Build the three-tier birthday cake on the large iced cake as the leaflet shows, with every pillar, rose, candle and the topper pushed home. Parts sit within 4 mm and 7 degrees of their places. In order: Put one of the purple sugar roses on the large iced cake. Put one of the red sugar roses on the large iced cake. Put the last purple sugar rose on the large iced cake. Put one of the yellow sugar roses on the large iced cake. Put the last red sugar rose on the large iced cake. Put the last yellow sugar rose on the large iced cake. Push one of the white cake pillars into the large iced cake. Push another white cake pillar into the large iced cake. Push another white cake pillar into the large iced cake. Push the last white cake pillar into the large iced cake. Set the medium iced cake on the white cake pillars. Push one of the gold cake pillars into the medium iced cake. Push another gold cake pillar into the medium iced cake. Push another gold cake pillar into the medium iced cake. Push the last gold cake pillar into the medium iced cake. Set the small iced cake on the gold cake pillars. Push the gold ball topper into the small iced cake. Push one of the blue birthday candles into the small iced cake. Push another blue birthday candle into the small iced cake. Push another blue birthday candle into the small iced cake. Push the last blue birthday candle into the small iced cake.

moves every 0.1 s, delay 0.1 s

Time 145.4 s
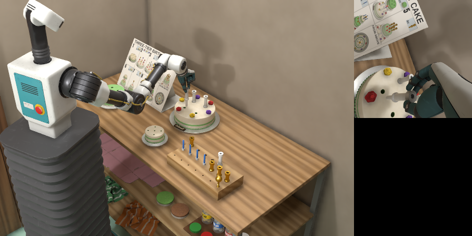C534 R515806768521598496516500599019t515527624i524560625m506562625r490541560l478540555e453773686

R495508510
R497504504500498500500
hold
hold
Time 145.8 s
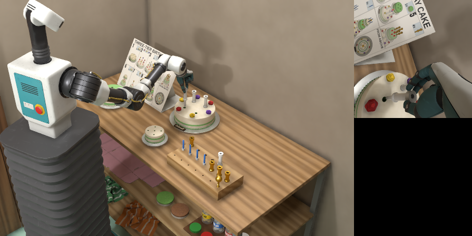C534 R514808771520598497513500599019t515527624i524560625m506562625r490541560l478540555e453772687

hold
hold
hold
R499497498
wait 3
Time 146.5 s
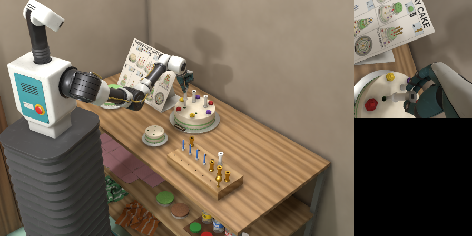C534 R514808770521598497513500599019t515527624i524560625m506562625r490541560l478540555e453772687

R496500500498500500500
R495501501496500500500
R496501502496500500500
R498500501
